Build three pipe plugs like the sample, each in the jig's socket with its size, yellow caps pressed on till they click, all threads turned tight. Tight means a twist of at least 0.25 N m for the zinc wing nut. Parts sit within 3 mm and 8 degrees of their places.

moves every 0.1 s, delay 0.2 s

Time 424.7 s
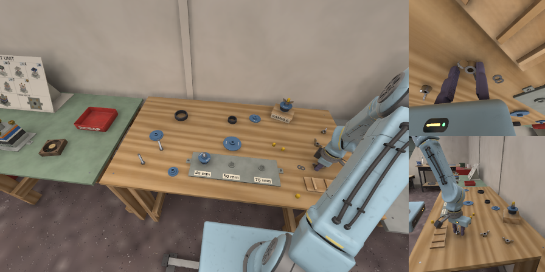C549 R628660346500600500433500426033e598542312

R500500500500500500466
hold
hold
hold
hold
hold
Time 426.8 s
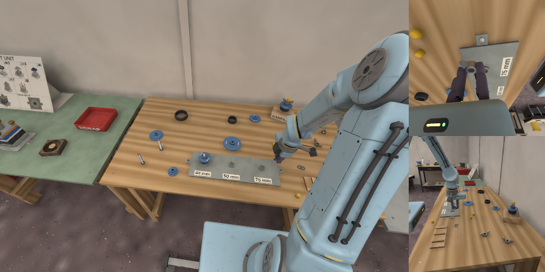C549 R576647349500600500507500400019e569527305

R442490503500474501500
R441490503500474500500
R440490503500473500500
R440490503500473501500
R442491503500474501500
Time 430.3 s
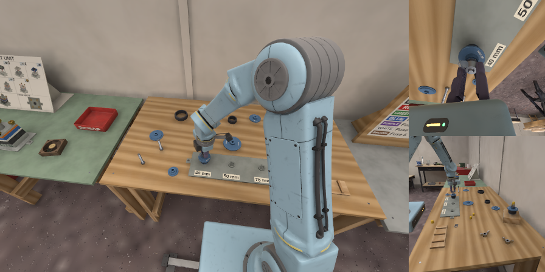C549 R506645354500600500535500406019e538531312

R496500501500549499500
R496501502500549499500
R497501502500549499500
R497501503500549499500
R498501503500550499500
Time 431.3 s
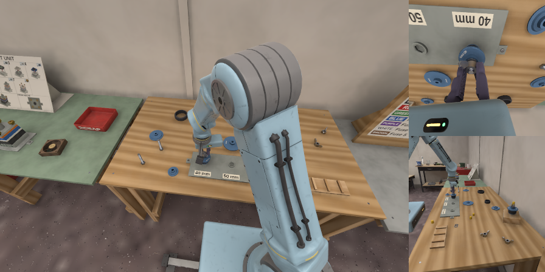C549 R503645356500600500400500494019e522532305

R500501501500515500500
hold
hold
R500501500499500501513
hold
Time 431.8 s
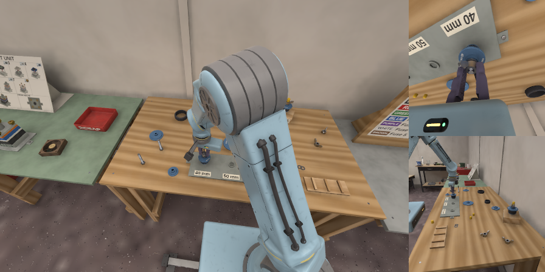C549 R503645357500600501404500529019e517533304

R500501500500500500500
hold
R499498499500496500500
R497491498500476500500e506495496
R495484496500455500500e513491494
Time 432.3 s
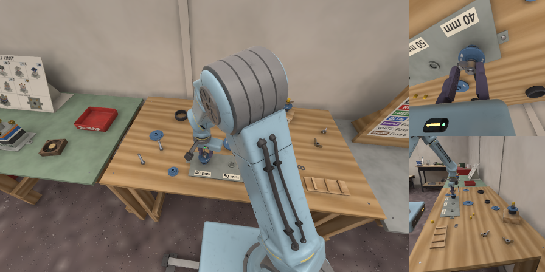C549 R503645357500600500404500527032e518533304

R497484494500446501500e519490495
R501489494500446501500
R503495494500448500500
R504498494500448500500
R506500495500450501500
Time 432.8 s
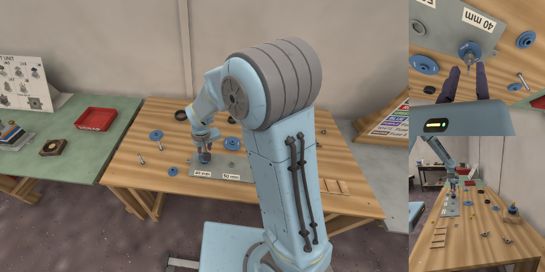C549 R502638354500600500416500446032e525529302

R507500497500450501500
R506500498501452501500
R506500499500451501500
R507499500500451500500
R507500502500450500500
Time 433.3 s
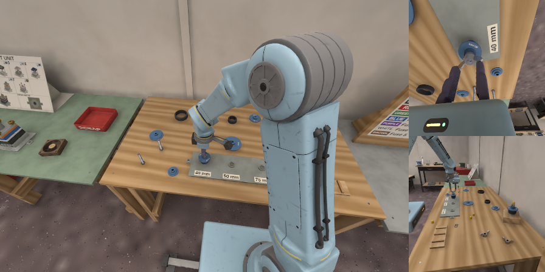C549 R505638352500600500494500400032e534528304

R506500503500450501500
R505501504500453501500
R503507503500472500500
R501513501500491500500
R500511500
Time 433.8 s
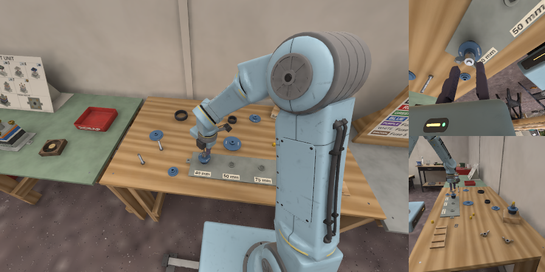C549 R508639354500600500575500434032e543529309

hold
hold
hold
R498500498500523500500e489498494
R495500496500547500500
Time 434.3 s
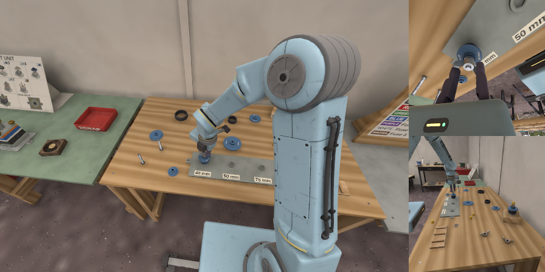C549 R509642353500600500576500435032e542530311

R492500496500556499500
R493500498500556499500
R493500500500555500500
R493500501500555500500
R493500503500555499500
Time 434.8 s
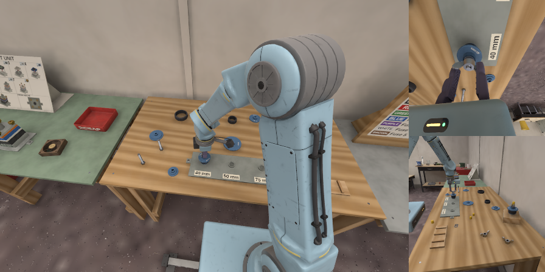C549 R506642352500600500499500400032e534529307

R493500504500555499500
R494501505500555499500
R496501506499556500500
R497500507499555500500
R499500508500556499500e478506495
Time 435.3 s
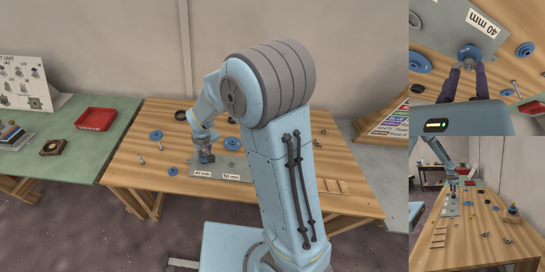C549 R502642354500600500408500460032e523531304

R500501508500556499500e478506494
R502501508500555500500e481507495
R504501507500556500500e482507496
R504500505500547499500
R501496501500509500500
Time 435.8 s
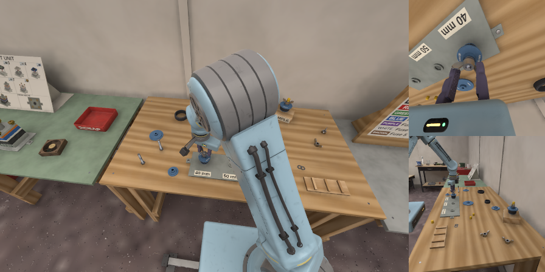C549 R503642358500600500420500560032e512534301

R497493496500466500500
R497491494500447500500
R497491493500444500500
R499494492500444501500
R500498492500444501500
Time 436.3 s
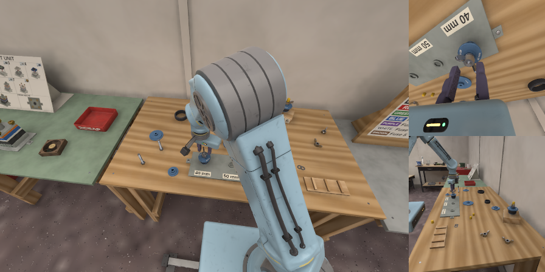C549 R502639357500600500404500527032e516532300

R502500493500445500500
R504500494500445500500
R505500494500445501500
R506500495500445501500e515497502
R507499497501445501500
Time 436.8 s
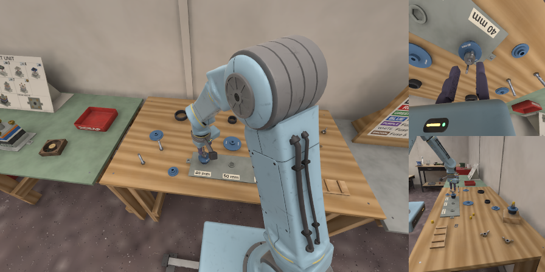C549 R503639353500600500437500422032e528528302

R507499498501445501500
R508500500500446500500
R507500502500445500500
R507500503500444501500
R506501504500448501500
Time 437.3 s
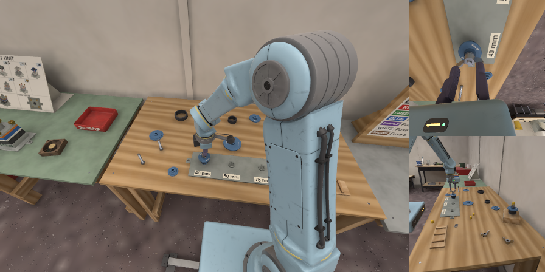C549 R507638352500600500536500407032e537528305

R504508503500467500500
R501513501500489500500
R499510500
hold
hold
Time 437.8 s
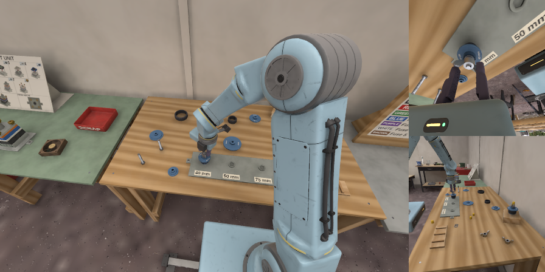C549 R509642353500600500576500435032e541529309

hold
R498500498500523500500
R495500496500547500500
R493500496500556499500
R493500497500556499500e478499490
R492500499500556500500e478500491
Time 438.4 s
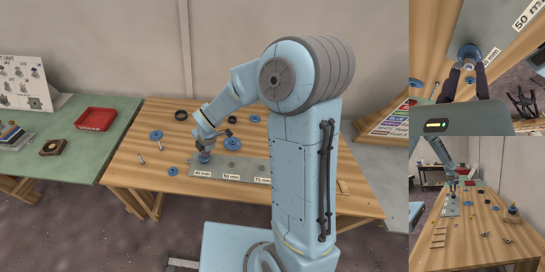C549 R508642353500600500550500413032e538529308

R492500501500556500500
R493501503499556499500
R494501504499556499500
R495501506500555499500
R496500506500555499500
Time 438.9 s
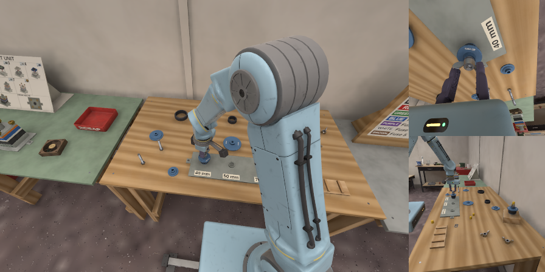C549 R503642353500600500440500420032e525530304

R497500507500556500500
R498501508500555500500
R500501508500555499500e479507495
R502501508500556499500e478508494
R503500507500555500500e480508495
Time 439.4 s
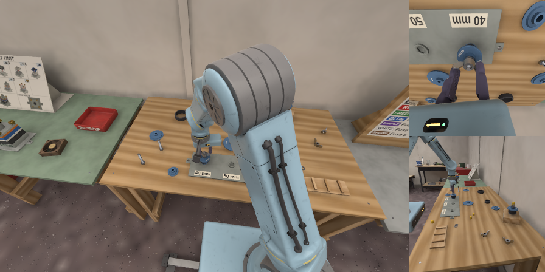C549 R502642356500600500400500501032e517532302

R504500505500548500500
R501497501500508500500
R498493496500466500500
R497490494500447501500
R497491493500443501500
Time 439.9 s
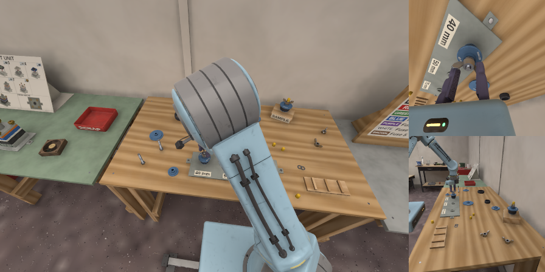C549 R503642359500600500429500570032e509535299

R499495493500444500500
R501498492500444500500
R502500492500444500500
R503500493501445501500
R505499494500444501500e516496502
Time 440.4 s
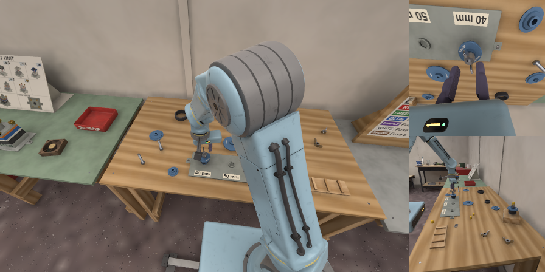C549 R502639355500600500406500465032e523529301

R506499496500444500500
R506500497500446501500
R507500498500445501500
R508500500501445501500
R507500501501445501500
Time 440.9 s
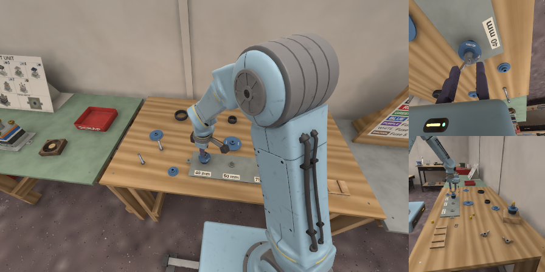C549 R504638352500600500474500403032e530528303

R507500503500446500500
R506501504500448500500
R504507503500467500500
R502513501
R500510500
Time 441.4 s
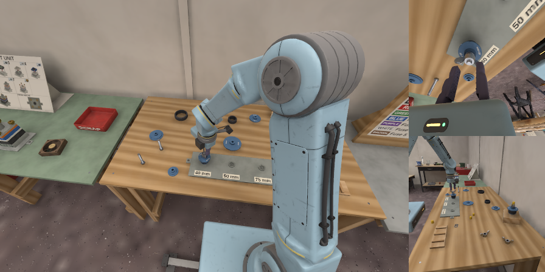C549 R508639353500600500573500432032e540529308

hold
R500500500
hold
hold
hold
R497500498500523500500
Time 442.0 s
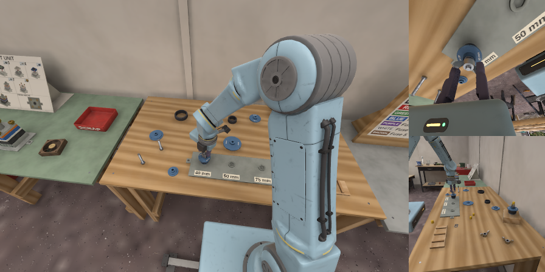C549 R509642353500600500576500435032e539530309

R495500496500547500500e483498491
R493500496500555500500e479498490
R493500498500555500500e480499491
R493500499500555499500
R492500501499555499500
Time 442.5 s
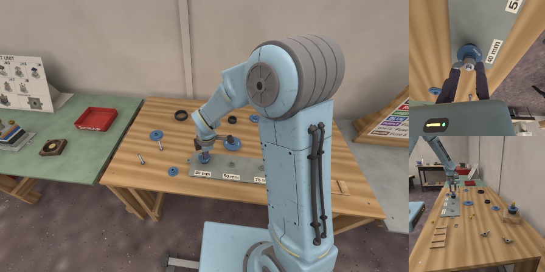C549 R506642352500600500520500402032e534529307

R492501503499555500500
R494501504500555500500
R495501505500556499500
R496500506500555499500
R497500507500555499500
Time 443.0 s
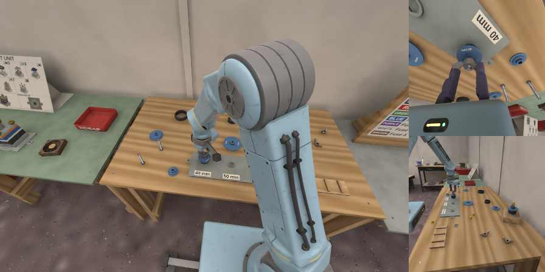C549 R502642354500600500418500443032e522531303

R498501508500556499500e478507495
R500501508500556500500e478508495
R502501508500556500500e480508496
R504500507499555500500e481508496
R504500506499548500500
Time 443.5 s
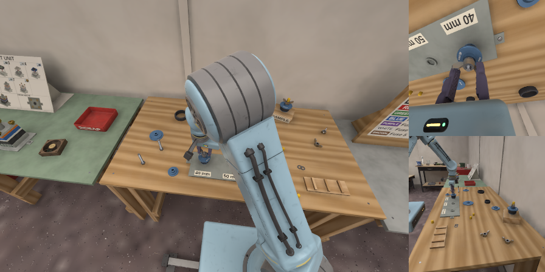C549 R502643357500600500406500533032e513533300

R501497501500508500500
R497493496501467500500
R497490493500447500500
R497491493500444500500
R499495493500444501500
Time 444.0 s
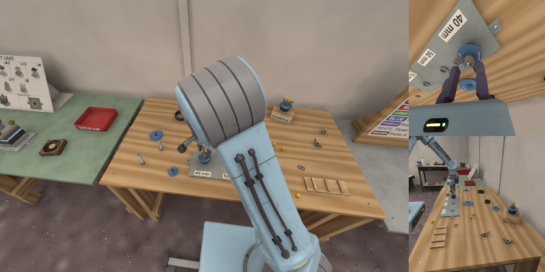C549 R502640357500600500407500537032e512533299

R501498492500444501500
R502500493501444500500
R503500493501444500500
R505499494500445501500e516496503
R506500496500445501500
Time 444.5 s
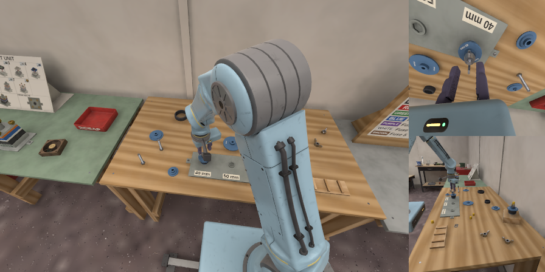C549 R502639354500600500416500445032e521530300

R507500497500444500500
R508499498500446500500
R507500500500445501500
R507500501500444501500
R507500503500444501500
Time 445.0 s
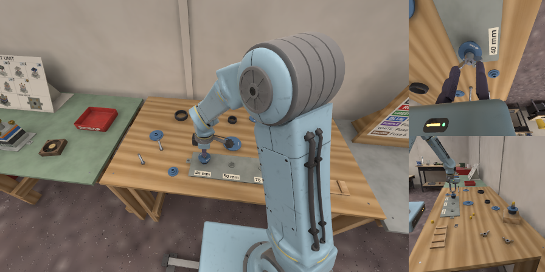C549 R506639352500600500515500401032e533528304

R506501504500448501500
R504508503500468500500
R501513501500489500500
R499509500
hold
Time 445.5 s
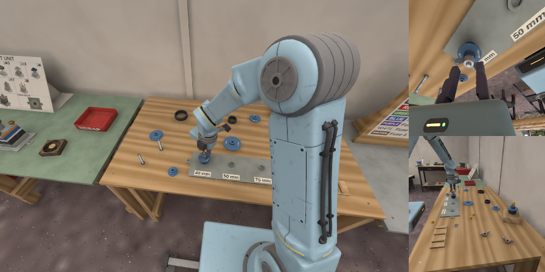C549 R509641353500600500576499435032e539529308

hold
R498500498500524500500e489499494
R495501496500547500500
R493500496500554499500
R493500498500556499500
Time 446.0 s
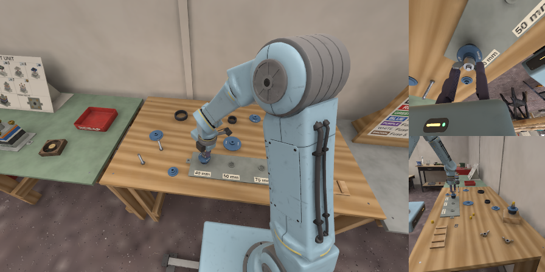C549 R507643353500600500550500413032e535529307

R492500500500556499500
R492500501500556499500
R493501503500555500500
R494501504500556500500
R495500505500556499500e478505493
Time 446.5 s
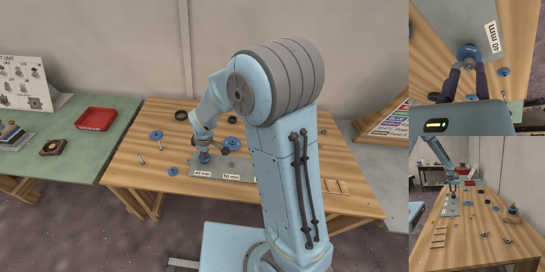C549 R504643353500600500449500414032e525530303

R496500506500556499500e477506493
R497501507500556500500e478507495
R499501508500555500500
R500501508499555499500
R502501508499555499500
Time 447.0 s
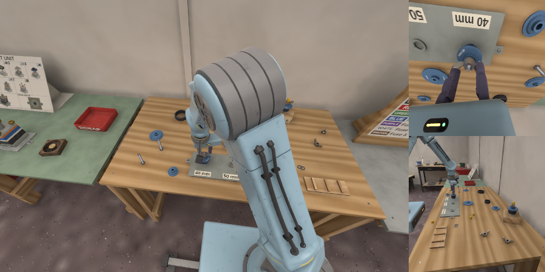C549 R502643356500600500400500502032e513533300

R503501507500554500500
R504500505500548500500
R501496501500509500500
R497493497500467500500
R497491494500447501500
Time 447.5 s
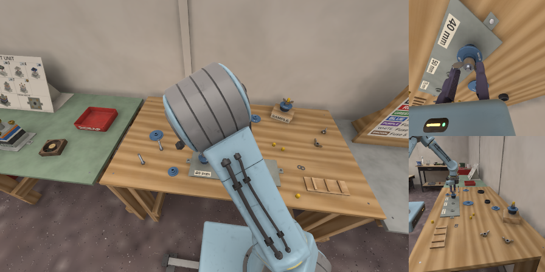C549 R503643359500600500432500574032e506536299

R497491493500444501500e520489498
R499494492501445500500
R500498492501445500500
R503500493500444500500
R504500493500444501500
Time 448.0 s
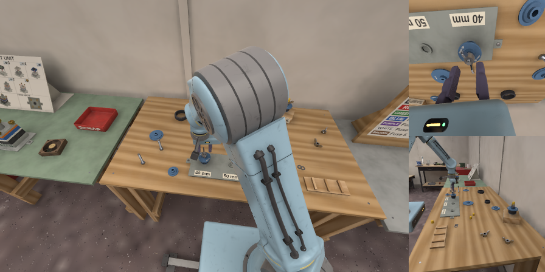C549 R502639355500600500403500476032e517531299

R505500494500444501500
R506500495500445500500
R506500497500444500500
R507499498500446501500
R508499500500445501500e516498505
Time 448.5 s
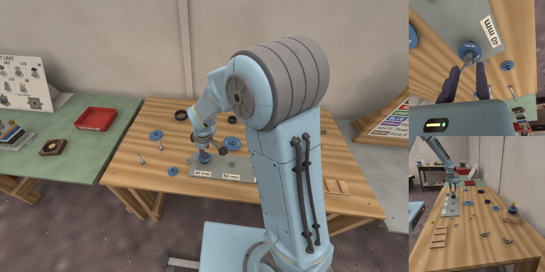C549 R504639352500600500474500403032e528528302

R508500501500445501500e514499506
R506500503500445501500
R506501504501448501500
R504508503501467501500
R501513501500488500500
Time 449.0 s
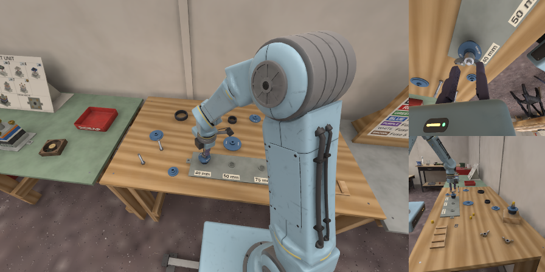C549 R508639353500600500569500428032e537528305

R500510500
hold
hold
hold
R497500498500524500500
